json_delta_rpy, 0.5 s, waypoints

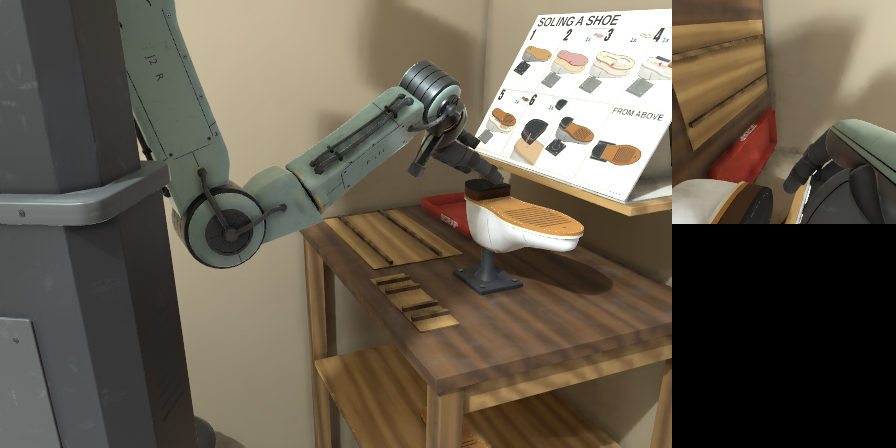R 510 -425 986, 38 -70 -61, 86 50 -3, 49, tips 20 10 148, 20 102 150, 8 53 90, -14 48 79. Camera -494 -342 1236, 93 16 -33, 16 -99 -3

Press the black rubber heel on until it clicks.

{"arm": {"position": {"x": -43.7, "y": 81.7, "z": 38.9}, "grip": 0.43, "thumb": {"thumb_x": -0.1, "thumb_y": -0.4, "thumb_z": 0.2}, "index": {"index_x": -0.3, "index_y": 0.0, "index_z": 0.0}, "middle": {"middle_x": 0.0, "middle_y": -0.3, "middle_z": -0.5}, "ring": {"ring_x": 0.0, "ring_y": -0.1, "ring_z": 0.0}}}
